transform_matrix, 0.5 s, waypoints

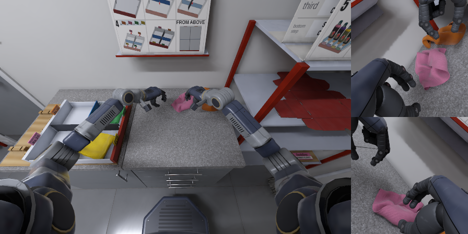R 609 -82 127, 27 15 -95, 83 47 31, 28, tips 15 25 125, 24 68 125, 6 69 126, -10 40 66, -21 39 60. L 625 84 107, 25 -23 -94, -69 64 -34, 29, tips 15 -25 124, 24 -68 126, 6 -69 125, -10 -40 66, -21 -39 60. Base. Head 0 52. Camera 110 0 635, 61 0 -79, 0 -100 0
right matrix: -0.489 0.830 0.268 0.609 0.872 0.467 0.145 -0.082 -0.004 0.305 -0.952 0.127; gripper: 0.028; thumb: 0.015 0.025 0.125; index: 0.024 0.068 0.125; middle: 0.006 0.069 0.126; ring: -0.010 0.040 0.066; little: -0.021 0.039 0.060
left matrix: -0.679 -0.690 0.250 0.625 -0.734 0.638 -0.233 0.084 0.001 -0.341 -0.940 0.107; gripper: 0.029; thumb: 0.015 -0.025 0.124; index: 0.024 -0.068 0.126; middle: 0.006 -0.069 0.125; ring: -0.010 -0.040 0.066; little: -0.021 -0.039 0.060
base: 0.000 0.000 0.000
head: 0.000 0.908

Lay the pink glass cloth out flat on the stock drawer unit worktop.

right matrix: -0.661 0.726 0.190 0.578 0.750 0.639 0.170 -0.110 0.002 0.254 -0.967 0.124; middle: 0.007 0.069 0.125; ring: -0.009 0.040 0.066
left matrix: -0.721 -0.600 0.347 0.663 -0.693 0.627 -0.356 0.022 -0.004 -0.497 -0.868 0.036; gripper: 0.031; thumb: 0.015 -0.024 0.125; index: 0.024 -0.070 0.126; middle: 0.006 -0.070 0.125
